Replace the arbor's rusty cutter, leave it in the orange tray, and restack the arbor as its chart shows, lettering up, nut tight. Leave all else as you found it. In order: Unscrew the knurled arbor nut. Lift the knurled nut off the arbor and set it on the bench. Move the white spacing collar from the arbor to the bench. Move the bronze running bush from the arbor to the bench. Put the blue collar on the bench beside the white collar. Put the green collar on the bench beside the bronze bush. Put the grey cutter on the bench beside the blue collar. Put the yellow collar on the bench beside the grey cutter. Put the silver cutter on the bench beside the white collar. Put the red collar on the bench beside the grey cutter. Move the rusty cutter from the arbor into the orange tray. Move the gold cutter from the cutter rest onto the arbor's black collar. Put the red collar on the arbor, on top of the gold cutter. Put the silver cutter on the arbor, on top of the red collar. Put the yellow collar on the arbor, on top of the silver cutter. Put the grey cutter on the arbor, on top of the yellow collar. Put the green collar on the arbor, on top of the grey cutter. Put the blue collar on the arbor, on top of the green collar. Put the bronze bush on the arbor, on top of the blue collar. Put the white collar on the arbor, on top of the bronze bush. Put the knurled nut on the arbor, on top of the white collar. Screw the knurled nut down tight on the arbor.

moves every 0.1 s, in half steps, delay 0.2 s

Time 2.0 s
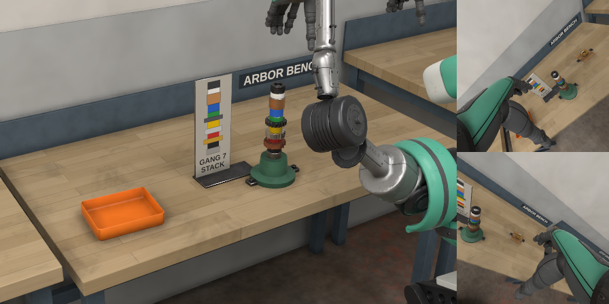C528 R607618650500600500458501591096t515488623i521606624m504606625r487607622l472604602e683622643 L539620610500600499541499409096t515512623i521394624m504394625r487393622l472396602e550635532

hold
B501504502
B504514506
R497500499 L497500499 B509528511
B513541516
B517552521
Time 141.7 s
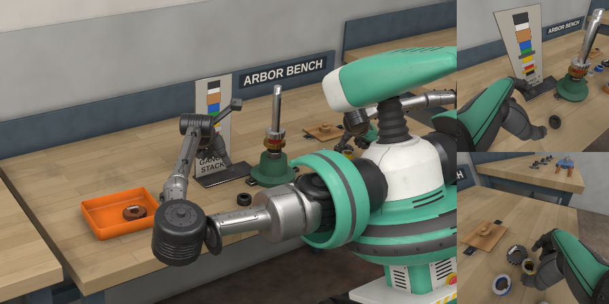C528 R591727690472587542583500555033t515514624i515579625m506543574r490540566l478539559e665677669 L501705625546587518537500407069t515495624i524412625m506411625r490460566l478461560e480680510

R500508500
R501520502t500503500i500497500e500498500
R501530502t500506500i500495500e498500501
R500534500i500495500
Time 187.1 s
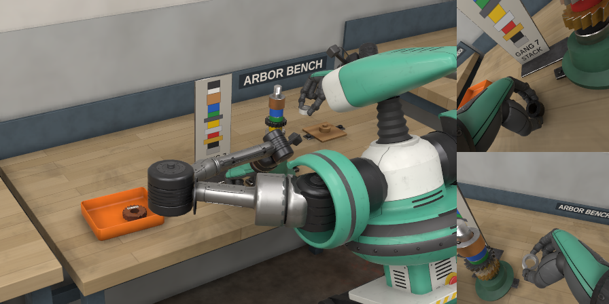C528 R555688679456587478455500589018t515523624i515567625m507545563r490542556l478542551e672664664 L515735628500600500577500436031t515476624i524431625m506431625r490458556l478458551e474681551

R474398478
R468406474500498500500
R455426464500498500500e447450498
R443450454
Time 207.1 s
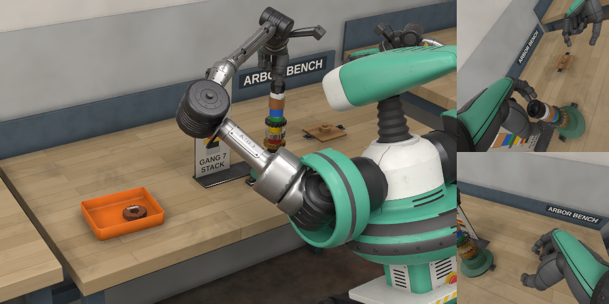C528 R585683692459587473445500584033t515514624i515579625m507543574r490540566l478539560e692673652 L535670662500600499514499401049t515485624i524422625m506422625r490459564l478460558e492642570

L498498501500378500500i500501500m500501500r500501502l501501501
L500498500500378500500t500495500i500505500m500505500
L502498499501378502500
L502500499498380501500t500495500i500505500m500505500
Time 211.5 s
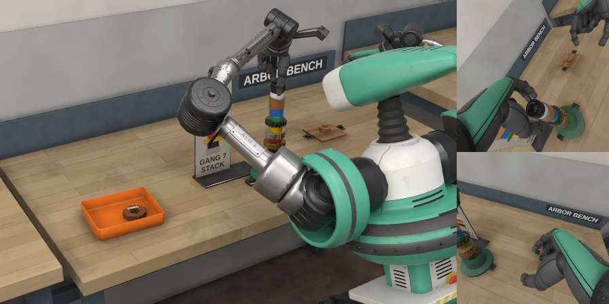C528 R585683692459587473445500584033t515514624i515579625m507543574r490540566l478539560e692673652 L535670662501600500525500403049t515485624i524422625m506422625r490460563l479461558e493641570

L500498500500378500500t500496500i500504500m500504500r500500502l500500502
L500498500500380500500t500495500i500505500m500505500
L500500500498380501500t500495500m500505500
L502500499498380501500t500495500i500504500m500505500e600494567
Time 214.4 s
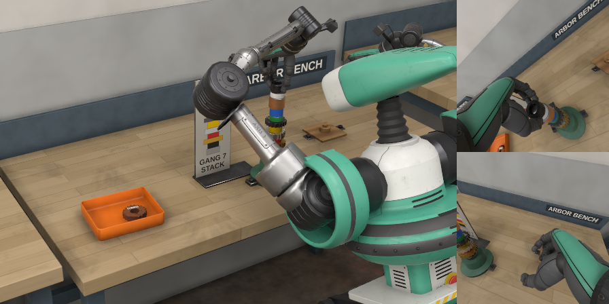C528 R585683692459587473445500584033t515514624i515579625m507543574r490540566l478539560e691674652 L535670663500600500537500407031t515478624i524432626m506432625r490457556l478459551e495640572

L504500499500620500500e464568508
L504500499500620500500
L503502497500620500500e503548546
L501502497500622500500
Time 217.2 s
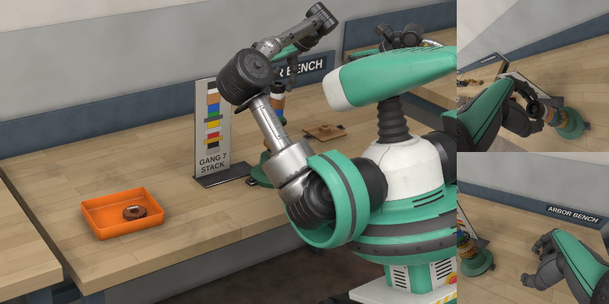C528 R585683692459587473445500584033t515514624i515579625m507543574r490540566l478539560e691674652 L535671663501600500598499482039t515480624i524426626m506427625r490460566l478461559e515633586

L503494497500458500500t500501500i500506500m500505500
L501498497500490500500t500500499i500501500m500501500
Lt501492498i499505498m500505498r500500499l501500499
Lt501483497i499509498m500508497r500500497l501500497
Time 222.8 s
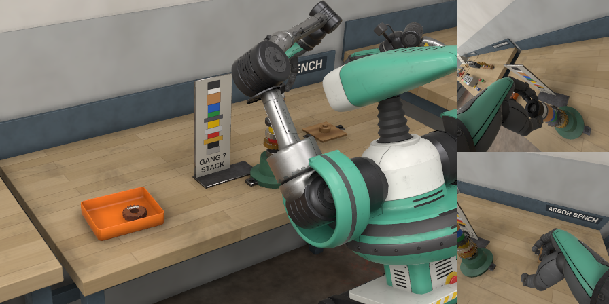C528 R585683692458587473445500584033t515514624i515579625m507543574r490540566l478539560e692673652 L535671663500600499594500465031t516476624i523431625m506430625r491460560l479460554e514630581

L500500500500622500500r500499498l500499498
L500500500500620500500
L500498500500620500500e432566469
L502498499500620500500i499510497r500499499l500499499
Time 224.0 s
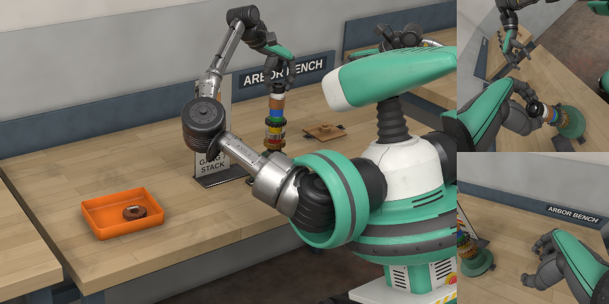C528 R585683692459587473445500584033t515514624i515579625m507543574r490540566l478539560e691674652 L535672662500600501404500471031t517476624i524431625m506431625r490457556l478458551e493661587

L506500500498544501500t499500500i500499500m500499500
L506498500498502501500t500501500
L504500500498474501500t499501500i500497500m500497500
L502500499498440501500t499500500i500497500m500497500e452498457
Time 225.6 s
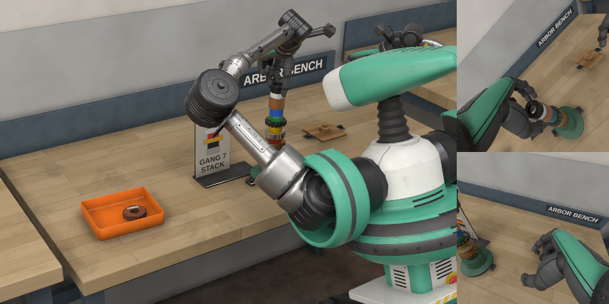C528 R585683692459587473445500584033t515514624i515579625m507543574r490540566l478539560e692673652 L535672663501600500553499415048t515485624i524422625m506422625r490459565l479461559e498637573

L499500498498380501500l500500501
L499498498498380501500i500504500m500504500
L501500497496380501500t500496500i500504500m500504500e610490559
L502500499498412501500i500504500m500504500e596484535
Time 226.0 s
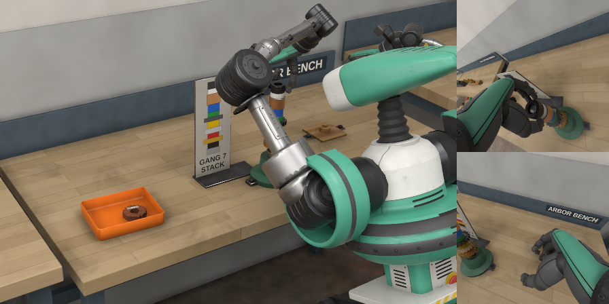C528 R585683692459587473445500584033t515514624i515579625m507543574r490540566l478539560e691673652 L535672663501600501598499482039t515480624i524427625m506426625r490460567l478461560e514633586

L504496499500456500500t500497500i500504500m500504500
Lt500502500i500504500m500499500
Lt500499500i499501500m500501500r500500499
Lt500490498i499504499m500504499r500499498l501500498
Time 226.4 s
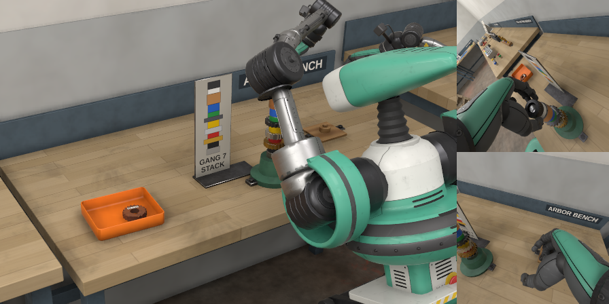C528 R585683692459587473445500584033t515514624i515579625m507543574r490540566l478539560e691674652 L535672663500600500598499522035t515478624i524430625m506428625r490460567l478461560e526631590

L502498499498512501500t501484497i499506498m500507498r500500497
L502500499499548503500t501484497i499508498m500508498r500500497l501499497
L499498498501584502500t501481495i498511497m500510497r500500497e442480448
L499498498500602500500t502478494i498513497m500512496r500500497l501500497
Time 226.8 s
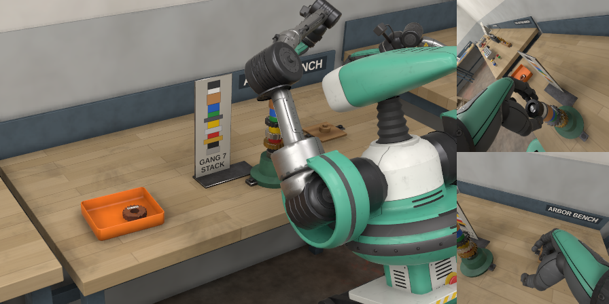C528 R585683692458587473445500584033t515514624i515579625m507543574r490540566l478539560e691674652 L535672663500600499600500510032t515476624i524430625m506429625r490460564l479461558e524631589

L499500498500604500500t502476492i498514496m500512495r500500497l500500498e407516451
L502500499500604500500t502472490i498515496m499514495r500500497l500500498e400540460
L502500499500604500500t502469489i498516495m499515494r500500497l500500498e402556466
L500498500500602500500l500499498
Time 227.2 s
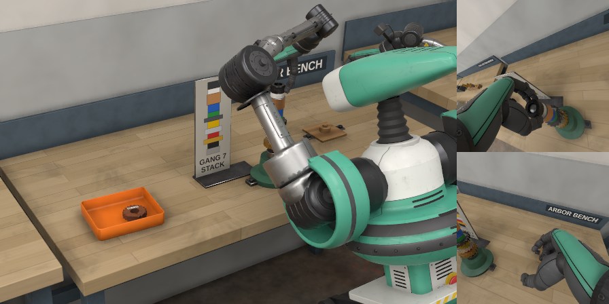C528 R585683692458587473445500584033t515514624i515579625m507543574r490540566l478539560e691674652 L535672663500600500582500442030t516475624i523431625m506430625r490460561l479460555e507632578

L500498500500602500500t502469488i498517495r500499497l500499498
L500500500500602500500t502467487i498518495m500516494l500499498e441552470
L500498500500604500500
L503498501500604500500r500499499l500499499
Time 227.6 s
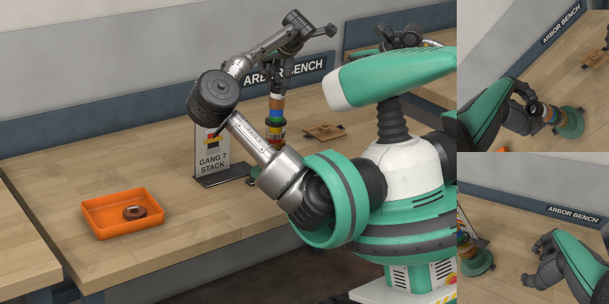C528 R585683692459587473445500584033t515514624i515579625m507543574r490540566l478539560e691674652 L535672662500600499524499403030t517475624i523431625m505430625r490459557l478459552e492644572

L503500501500600500500t500467487l500499499
L503498501500590500500e489544522
L504498500500578500500t497466487i499518494m501514494r499498499
L504498500500566500500
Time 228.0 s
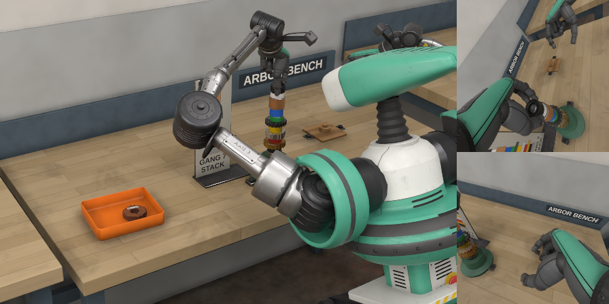C528 R585683692459587473445500584033t515514624i515579625m507543574r490540566l478539560e691674652 L535672663500600500458500409029t520475624i523431625m505432624r490459557l478458551e486655573

L506500500500558500500
L504500500500550500500t494466486
L506498500500544500500
L504500500498538501500t491466486i498516495e515500522
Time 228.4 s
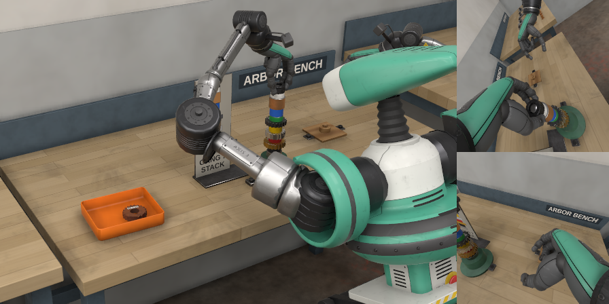C528 R585683692459587473445500584033t515514624i515579625m507543574r490540566l478539560e692673652 L535672663500600500426500432029t522476624i524432625m505432624r490457556l478458551e487659579

L504500500498530501500
L504500500498518501500
Lt489466486
hold
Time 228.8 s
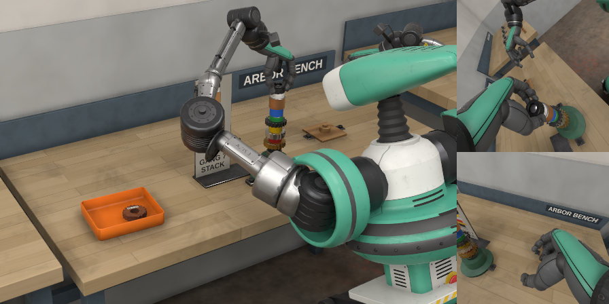C528 R585683692459587473445500584033t515514624i515579625m507543574r490540566l478539560e692673652 L535672663500600500415500447028t522475624i524432625m505433624r490457556l478458551e489660582

Lt488466486
Lt493468488i498514496m501512496
L504498500t494486496i499507498m501505498
Lt500501500i500499500m500499500
hold
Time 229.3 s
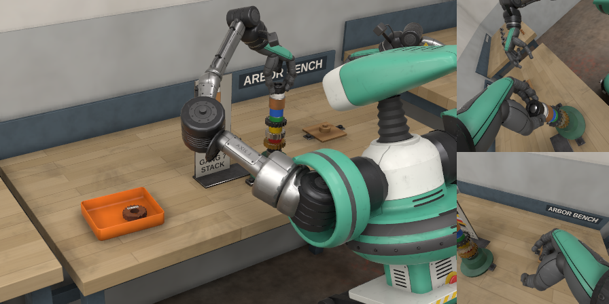C528 R585683692459587473445500584033t515514624i515579625m507543574r490540566l478539560e692673652 L535672663500600500415500448029t522476624i524432625m505432624r490457556l478458551e489660582

Lt499501500i500498500m500498500
Lt499501500i500497500m500498500
Lt499502500i500496500m500496500
Lt495509500i500490501m500490501r500502504l500502504
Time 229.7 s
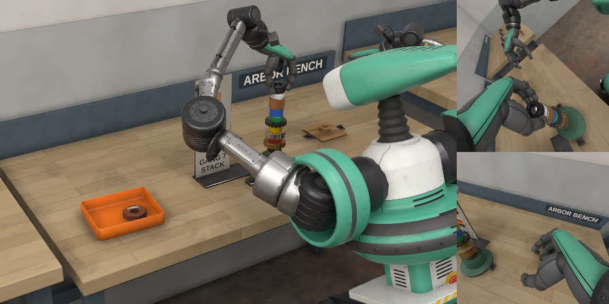C528 R585683692459587473445500584033t515514624i515579625m507543574r490540566l478539560e692673652 L536672663500600500414500449035t523479624i524430625m505430624r490457556l478458551e490660582

Lt492510500m501491501r500501504l500501503
Lt493507500r500502507l501502506
Lt496501500m501497500r500500504l501500503
Lr500500504l500500503
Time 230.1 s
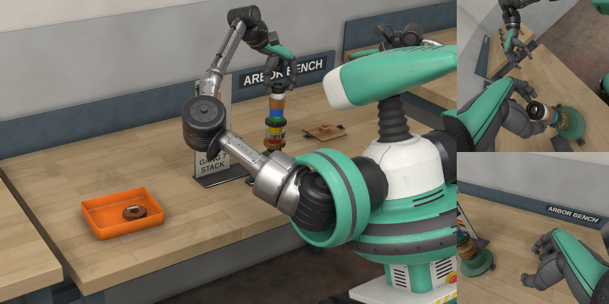C528 R585683692459587473445500584033t515514624i515579625m507543574r490540566l478539560e692673652 L536672663500600500414500449053t516488624i524420626m505421625r490459560l478460554e490660582

Lr500500502l500500502
Lr500500502
L500498500
L500490500r500500501l501500501
L501480497r500501501
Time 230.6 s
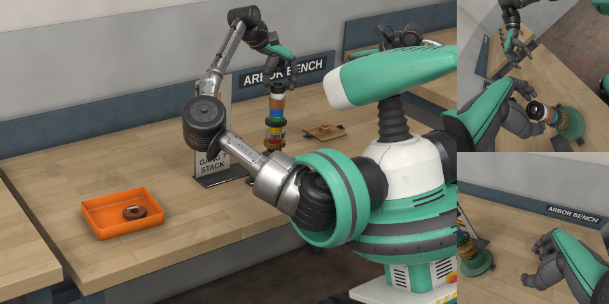C528 R585683692459587473445500584033t515514624i515579625m507543574r490540566l478539560e692673652 L536672663500600500414500449052t515487624i524420626m506420625r490459565l478460558e490660582

L501464497
L501450497r500501501l500501501
L498440490500496500500
L495438478500490500500
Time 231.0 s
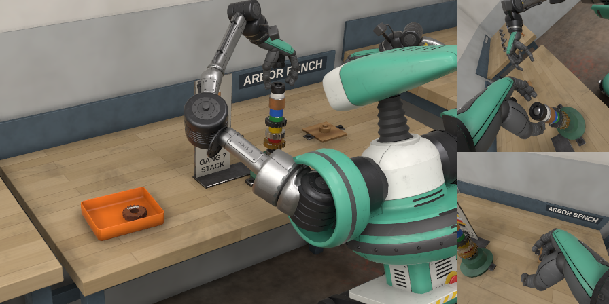C528 R585683692459587473445500584033t515514624i515579625m507543574r490540566l478539560e692673652 L536665662500600500414500449052t515487624i524420626m506420625r490460566l479460559e492657584

L488444460502482499500
L482456440502474499500
L477466427500470500500e463486429
L478470423500468500500e466486425
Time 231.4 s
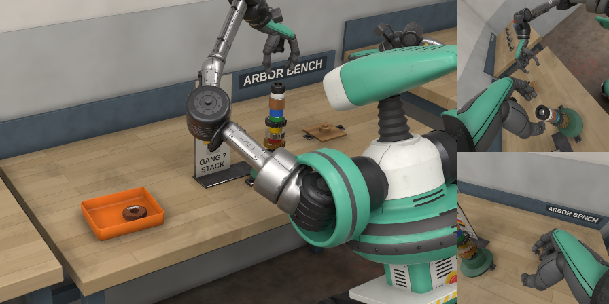C528 R585683692458587473445500584033t515514624i515579625m507543574r490540566l478539560e692673652 L534655655500600500420500439052t515487624i524420626m506420625r490460566l478461560e490653578

L480474428498468501500e472492429
L483478436498470501500e478496440
L487482451500478500500e485496452
L491488467500486500500e491496467
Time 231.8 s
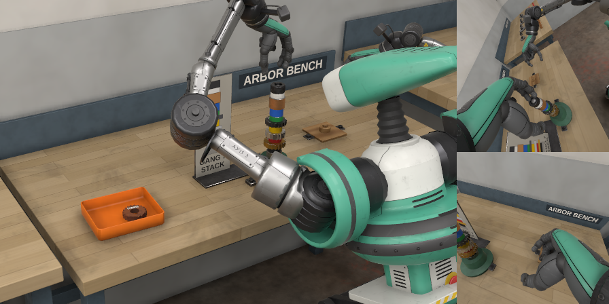C528 R585683692459587473445500584033t515514624i515579625m507543574r490540566l478539560e691674652 L529649641500600500436500423052t515487624i524420626m506420625r490460566l478461560e484651564

L495494483
hold
hold
L500500500
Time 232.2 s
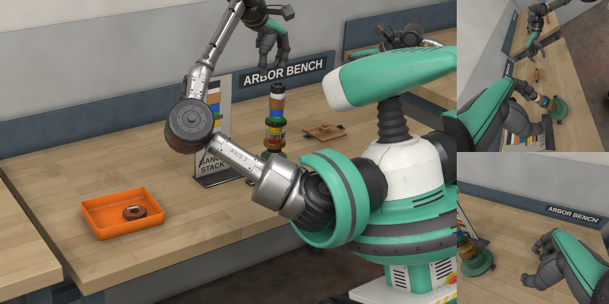C528 R585683692459587473445500584033t515514624i515579625m507543574r490540566l478539560e691674652 L528648637500600500441500420052t515487624i524420626m506420625r490460566l478461560e483650559

hold
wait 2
L497498499
hold
hold
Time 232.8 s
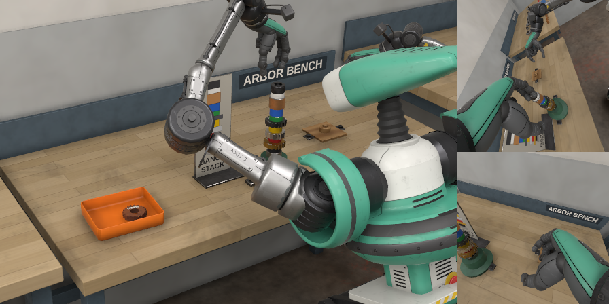C528 R585683692459587473445500584033t515514624i515579625m507543574r490540566l478539560e691674652 L528648637500600500440500420052t515487624i524420626m506420625r490460566l478461560e483650559

hold
hold
hold
hold
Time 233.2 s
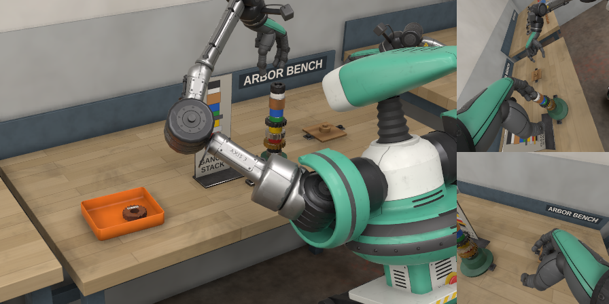C528 R585683692459587473445500584033t515514624i515579625m507543574r490540566l478539560e691674652 L528648636500600500440500420052t515487624i524420626m506420625r490460566l478461560e483650559

hold
hold
hold
hold
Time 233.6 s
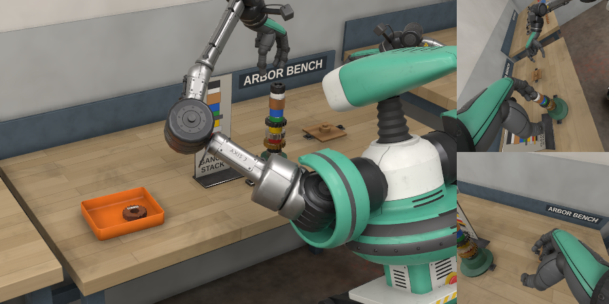C528 R585683692459587473445500584033t515514624i515579625m507543574r490540566l478539560e691674652 L528648636500600500440500420052t515487624i524420626m506420625r490460566l478461560e483650559

done
